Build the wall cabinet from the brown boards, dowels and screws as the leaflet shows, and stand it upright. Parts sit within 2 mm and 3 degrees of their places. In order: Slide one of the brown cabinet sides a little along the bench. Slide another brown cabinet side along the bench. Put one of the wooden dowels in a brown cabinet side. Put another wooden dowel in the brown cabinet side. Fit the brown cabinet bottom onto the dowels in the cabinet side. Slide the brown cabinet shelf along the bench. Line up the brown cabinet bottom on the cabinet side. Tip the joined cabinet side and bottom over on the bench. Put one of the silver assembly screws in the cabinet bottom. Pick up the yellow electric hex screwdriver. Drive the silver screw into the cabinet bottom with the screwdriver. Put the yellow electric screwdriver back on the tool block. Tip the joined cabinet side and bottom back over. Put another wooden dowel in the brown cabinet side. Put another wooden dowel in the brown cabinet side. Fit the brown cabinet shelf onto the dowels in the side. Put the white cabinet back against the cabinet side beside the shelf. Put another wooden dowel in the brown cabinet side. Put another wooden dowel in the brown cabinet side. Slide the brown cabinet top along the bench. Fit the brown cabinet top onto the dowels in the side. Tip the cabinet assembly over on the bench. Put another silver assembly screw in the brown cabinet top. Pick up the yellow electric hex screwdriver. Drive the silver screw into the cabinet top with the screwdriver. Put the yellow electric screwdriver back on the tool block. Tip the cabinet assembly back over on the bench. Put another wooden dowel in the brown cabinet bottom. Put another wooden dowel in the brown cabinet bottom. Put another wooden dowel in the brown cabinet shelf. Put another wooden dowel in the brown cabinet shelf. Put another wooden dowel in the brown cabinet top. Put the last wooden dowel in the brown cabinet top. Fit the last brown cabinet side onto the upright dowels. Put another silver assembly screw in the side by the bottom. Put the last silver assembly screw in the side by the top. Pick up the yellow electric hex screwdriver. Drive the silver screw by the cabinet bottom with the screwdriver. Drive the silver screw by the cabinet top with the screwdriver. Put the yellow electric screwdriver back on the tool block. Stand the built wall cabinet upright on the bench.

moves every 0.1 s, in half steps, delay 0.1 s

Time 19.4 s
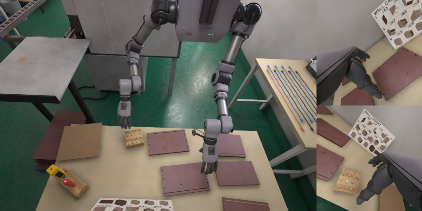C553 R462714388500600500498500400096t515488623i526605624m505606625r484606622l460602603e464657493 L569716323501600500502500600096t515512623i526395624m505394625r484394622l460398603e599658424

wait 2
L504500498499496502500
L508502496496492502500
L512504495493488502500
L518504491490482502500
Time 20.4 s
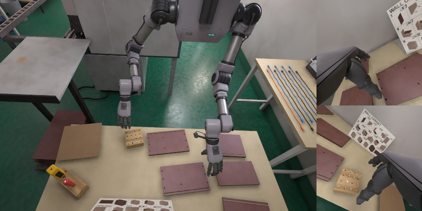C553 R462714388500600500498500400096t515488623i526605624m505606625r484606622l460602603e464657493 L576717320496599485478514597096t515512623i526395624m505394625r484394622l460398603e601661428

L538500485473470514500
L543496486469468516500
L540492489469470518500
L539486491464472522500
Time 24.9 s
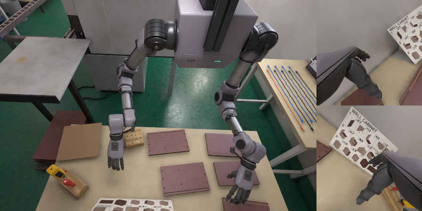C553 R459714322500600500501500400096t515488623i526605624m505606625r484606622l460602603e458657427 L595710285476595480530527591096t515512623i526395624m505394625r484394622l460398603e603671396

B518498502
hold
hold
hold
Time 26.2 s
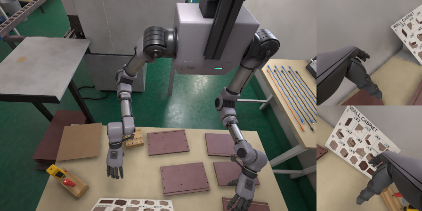C553 R459720317500600500501500400096t515488623i526605624m505606625r484606622l460602603e457664423 L595715281476595480530527592096t515512623i526395624m505394625r484394622l460398603e602678392

R500518500e500518500 L500518500e500520500
hold
hold
hold
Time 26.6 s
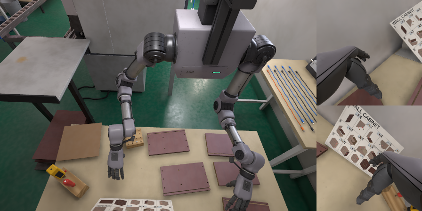C553 R459723317500600500501500400096t515488623i526605624m505606625r484606622l460602603e457666423 L595719281476595480530527592096t515512623i526395624m505394625r484394622l460398603e602680392

hold
R518508497494492498500 L496518517493504502500
R538516492490484494500 L489538538486510501500
R556524492484478491500 L488554558479514500500
R563524487481476492500 L484560562475516502500
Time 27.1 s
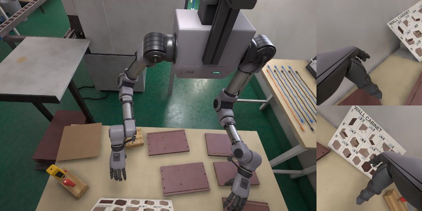C553 R464726316503600495509495401096t515488623i526605624m505606625r484606622l460602603e462669423 L593724286475593474534533588096t515512623i526395624m505394625r484394622l460398603e604681400

R567526486481474489500 L483564564473516504500
R567528486481472489500 L483566564475518505500
R565528484479472490500 L483568567475520505500
R567528486481472489500 L484564562475518505500
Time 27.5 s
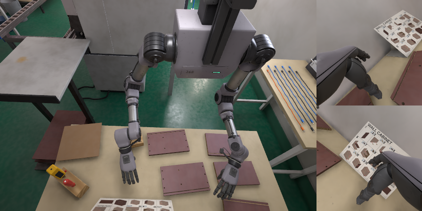C553 R479731312512598482528479406096t515488623i526605624m505606625r484606622l460602603e471673422 L589738300468586461544550575096t515512623i526395624m505394625r484394622l460398603e612681412

R565528484481472489500 L488552552478514505500
R565528484481472489500 L489540541482510503500
R567528486481472489500 L495520522490506502500
R567528486481470489500 L498506506
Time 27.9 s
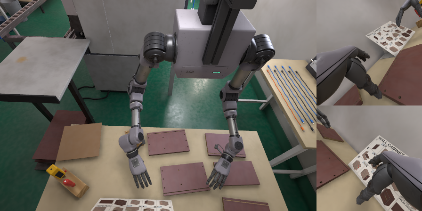C553 R494737309524593471544463418096t515488623i526605624m505606625r484606622l460602603e476676417 L587748310463579451548561563096t515512623i526395624m505394625r484394622l460398603e618680415

R565528484481470489500
R564528483481472489500 L500500497
R565530484481472489500
R563528485481472489500
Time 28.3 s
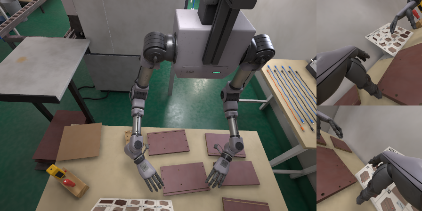C553 R508743305537586464556449435096t515488623i526605624m505606625r484606622l460602603e480679406 L587748310462579451549562562096t515512623i526395624m505394625r484394622l460398603e618680414

R554522485484476491500
R539516491488482493500
R521510497
R506504500498496499500
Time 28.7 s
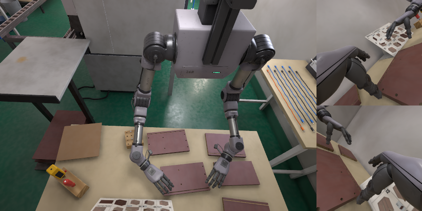C553 R519747302548579461561439451096t515488623i526605624m505606625r484606622l460602603e484679397 L587748310462579451549562562096t515512623i526395624m505394625r484394622l460398603e618680414

R500500500
hold
hold
R497516500 L499516502
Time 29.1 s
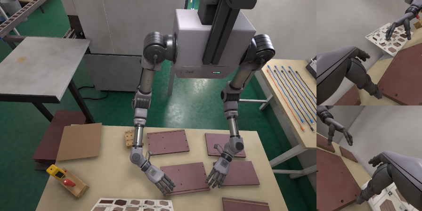C553 R520748302548579462562438451096t515488623i526605624m505606625r484606622l460602603e484679397 L587748310462579452549562562096t515512623i526395624m505394625r484394622l460398603e618680414

R497534500 L497534500
R497544500 L498544499
R498544499 L500544500
R500538500 L500536503
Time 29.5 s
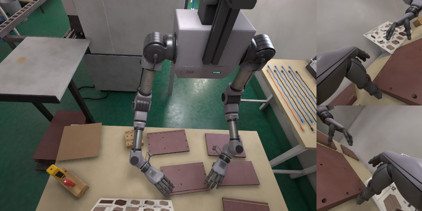C553 R519756302548579461562438451096t515488623i526605624m505606625r484606622l460602603e485679389 L586756310462579451548562562096t515512623i526395624m505394625r484394622l460398603e619681408

R500526500 L500526500
R506516502 L496516499
R512508502 L488508498
R516504503 L484504500
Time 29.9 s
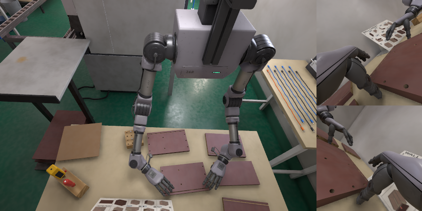C553 R520760302548579461562438451096t515488623i526605624m505606625r484606622l460602603e486678385 L585760310462579451548562562096t515512623i526395624m505394625r484394622l460398603e619681405

R516500503 L484502500
R517500504 L483502499
R514502502 L483502499
R510502501 L486502498t502500500
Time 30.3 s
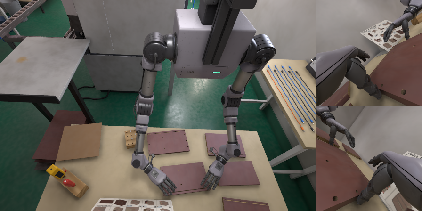C553 R523760302548579462562439451096t514487623i526605624m505606625r484606622l460602603e488679386 L582760309462579452549561562096t513514622i526395624m505394625r484394622l460398603e617681404

R512502502 L489502501
Rt502503501 Lt504497501
Lt505496502
Rt504505502 Lt506495502
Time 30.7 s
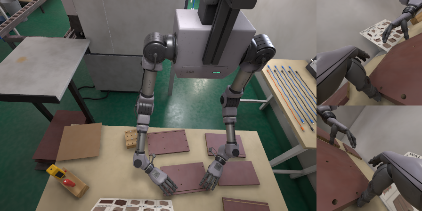C553 R524760302547580462563440451096t512485622i526605624m505606625r484606622l460602603e488679387 L581760309463580452550560562096t512515622i526395624m505394625r484394622l460398603e616681405

Rt505506502
Lt507494502
Rt506506503 L493502502
Rt506507503 L493502499t508493503
R504500501498504496500 L494502492499504504500
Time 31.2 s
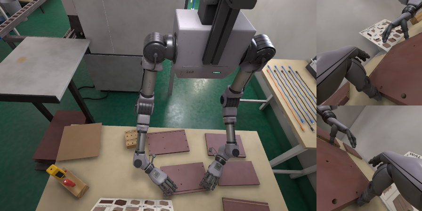C553 R524760302547580462563440451096t513486622i526605624m505606625r484606622l460602603e488679387 L582760309463580452550560562096t513515622i526395624m505394625r484394622l460398603e616681405

R503500497498508496500t507507503 L491502482499508504500t508493503
R502500491500514494500 L491502464496512505500t507491503
R502500488501518496500t507508503 L490502450496516505500t504489504
R505500488500516497500 L491502451496514505500t501484506
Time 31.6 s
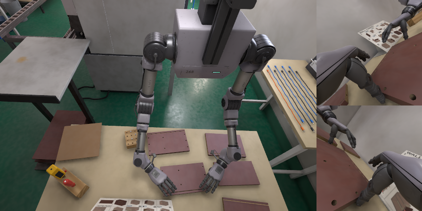C553 R523760301544580459559440446096t515485622i526605624m505606625r484606622l460602603e489679389 L581760303459581457555559559096t521522619i526395624m505394625r484394622l460398603e617681395

R506500490498512496500t505509503 L492500462496512505500t500481507
R505500494498508496500t505510504 L491500482t499480507
Rt505511504 L492500494493502505500t498480506
R501500498t505512504 L498500499t499480506
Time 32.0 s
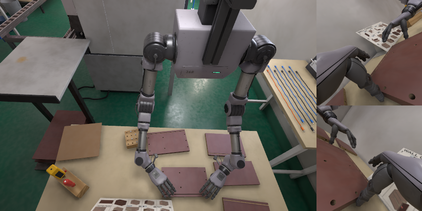C553 R523760300541580457556440443096t515486622i526605624m505606625r484606622l460602603e489680390 L581760299457581459559559555096t517516622i526395624m505394625r484394622l460398603e617680388

R496500499 L503500500t500481505
R491498498 L505498497t501484504
R491496498 L507496498t502488503
R494488498 L507488498t503492502
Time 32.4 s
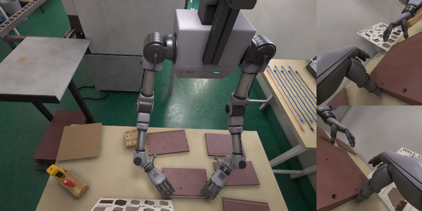C553 R521760300542580456555440443096t518492624i526605624m505606625r484606622l460602603e488680390 L583760298457580458558560554094t514503626i526395624m505394625r484394622l460398603e619680387

R494478498t502504501 L506476500t503497501
R492462501t501503500 L507460501t503500500
R489450501t500501500 L510450501t501504499
R492466501t497494498 L510466501t499510497
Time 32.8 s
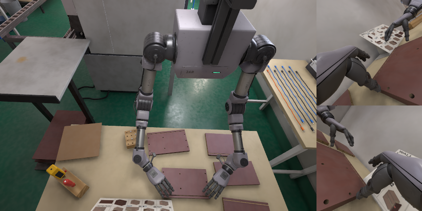C553 R519753300542579456555439443095t519496625i526605624m505606625r484606622l460602603e486680396 L585753298456579458557561554092t517501626i526395624m505394625r484394622l460398603e620681394

R496488499498500499500t496493498 Lt498510497
R500498497t497494498 Lt498508498
Lt499504499
hold
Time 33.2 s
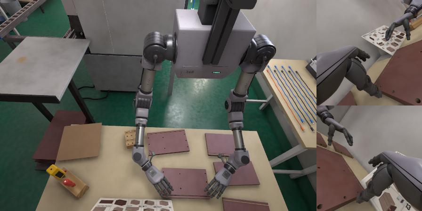C553 R518751300543579456554438443096t515488623i526605624m505606625r484606622l460602603e486680397 L585751298456579458557561554096t515512623i526395624m505394625r484394622l460398603e620681395

hold
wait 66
R506480508498494499500 L500486500
R510460516495486496500 L500476500
R513462524494482495500 L499482502
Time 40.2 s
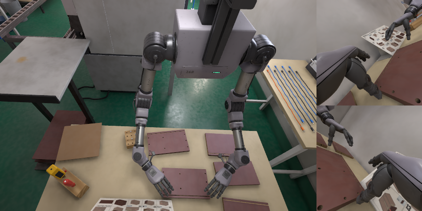C553 R520748301545578456556437445096t515488623i526605624m505606625r484606622l460602603e485680400 L585749298456579457557561554096t515512623i526395624m505394625r484394622l460398603e620681397

R515470526491478495500
R518474525492476494500
R518476525492478494500
R511486517495486496500 L500498500
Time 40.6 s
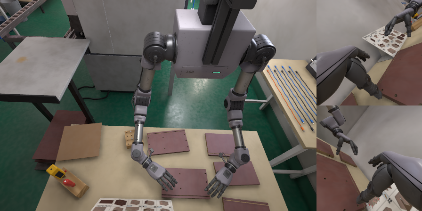C553 R523741306554574460561432458096t515488623i526605624m505606625r484606622l460602603e483679401 L585748298456579457557561554096t515512623i526395624m505394625r484394622l460398603e620681398

hold
L500500500
hold
hold
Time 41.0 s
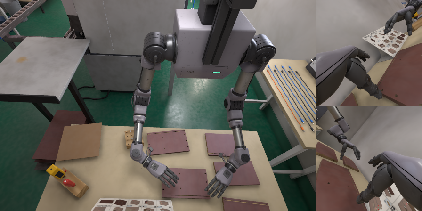C553 R524740308557573461562431462096t515488623i526605624m505606625r484606622l460602603e483679401 L585748298456579457557561554096t515512623i526395624m505394625r484394622l460398603e620681398

B500500499
B500501493
B501502483
B502503471
B504504459
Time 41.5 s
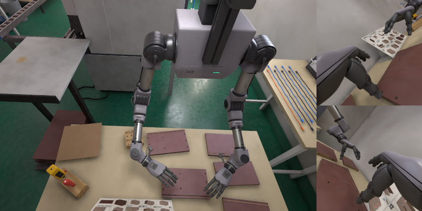C553 R521740309555573459561431460096t515488623i526605624m505606625r484606622l460602603e483679405 L582748297454579459559561552096t515512623i526395624m505394625r484394622l460398603e620681394

B505505449
B505506441
B505507433
B506508427
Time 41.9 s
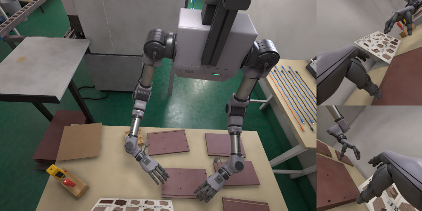C553 R508740314548573451553431451096t515488623i526605624m505606625r484606622l460602603e485679415 L565748293448579467567561542096t515512623i526395624m505394625r484394622l460398603e618681382

B507508425
B507508421
B507508422
B507508423
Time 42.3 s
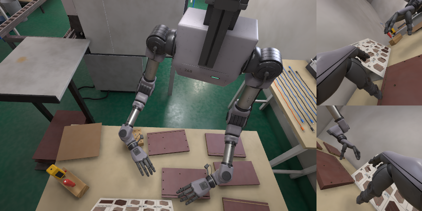C553 R490740324536573441541431440096t515488623i526605624m505606625r484606622l460602603e491679429 L541747291442579479574561526096t515512623i526395624m505394625r484394622l460398603e613681365

B507507427
B506507432
B505506439
B504506447
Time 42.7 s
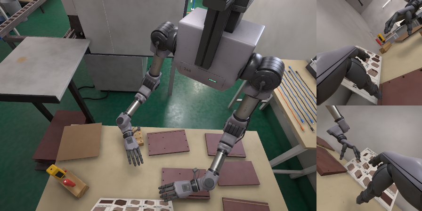C553 R476740338522573435527431433096t515488623i526605624m505606625r484606622l460602603e499679439 L519748294439579492578561510096t515512623i526395624m505394625r484394622l460398603e605681352

B504505457
B503503468
B502502479
hold
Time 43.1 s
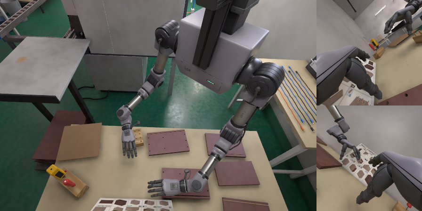C553 R469740347514573433519431430096t515488623i526605624m505606625r484606622l460602603e504679444 L507748298439579499579561500096t515512623i526395624m505394625r484394622l460398603e600681346

hold
hold
hold
hold
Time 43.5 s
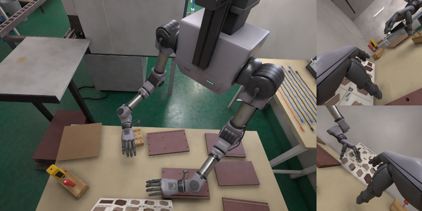C553 R469740347514573433518431430096t515488623i526605624m505606625r484606622l460602603e504679444 L506748298439579500579561500096t515512623i526395624m505394625r484394622l460398603e600681346

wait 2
R513504500502490501500 L516500521500498500500
R526508501503480500500 L535500542500496500500
R539510504504472501500 L549502562500494500500
R544512503504468501500 L556500570500494500500
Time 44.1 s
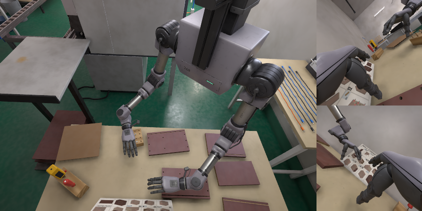C553 R473741347520574435525432431096t515488623i526605624m505606625r484606622l460602603e503680441 L511748304439579499579561501096t515512623i526395624m505394625r484394622l460398603e607681354

R546512502504466501500 L558500574500494500500
R546514502506464502500 L559500576500492500500
R547512500506464502500 L559500576502492501500
R547512500507464501500 L559500576502494501500
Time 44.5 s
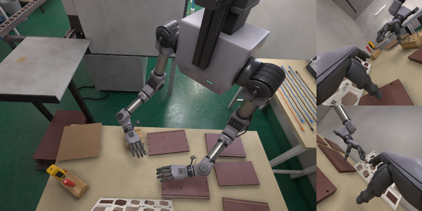C553 R483744348534576445544435438096t515488623i526605624m505606625r484606622l460602603e503680433 L524747320439579495579561506096t515512623i526395624m505394625r484394622l460398603e620677370

R547512500506466500500 L559500573499494502500
R545512499504466501500 L559500576499494502500
R538512501504472501500 L558500574500494500500
R528508500504478501500 L559500576502494501500
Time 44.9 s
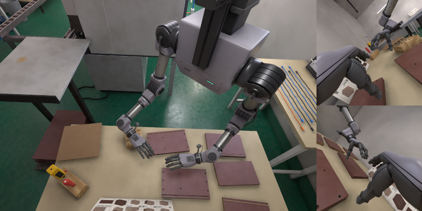C553 R494747349546578457558437448096t515488623i526605624m505606625r484606622l460602603e504680424 L537747336439579492578561509096t515512623i526395624m505394625r484394622l460398603e631670382

R514504502503488500500 L559500573502492501500
L560502574500492500500
R500500500 L559502576500494500500
L556502573502494501500
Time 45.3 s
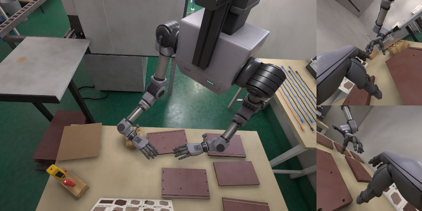C553 R497748349549578462562438452096t515488623i526605624m505606625r484606622l460602603e504680421 L550747352440579488578561514096t515512623i526395624m505394625r484394622l460398603e640662391

L549500560
L536500544500496500500
L518500523
hold
